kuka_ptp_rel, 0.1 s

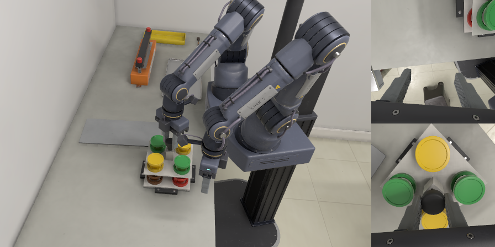R joints -74 63 -43 93 30 53 172, 372 119 158, 0 0 -100, -52 85 0, 33. L joints 17 6 -2 129 -28 43 -26, 303 321 182, 0 0 -100, -47 -88 0, 66. Torso joints 572. Base. Camera 587 934 962, -23 -73 -65, -97 24 8

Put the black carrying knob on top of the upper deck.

R: GRIP(46.4)
